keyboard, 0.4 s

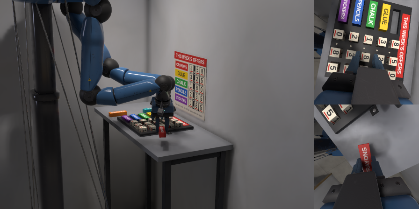R 25 588 1844, -2 98 21, 100 0 7, 29. L 4 596 2075, -21 86 47, 91 -1 42, 39. Base. Camera 663, 0 25 97, 100 -1 0

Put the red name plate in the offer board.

R> a1 r26 w73 k4 e23 j3 x5 L> a7 r11 w66 k5 e5 j1
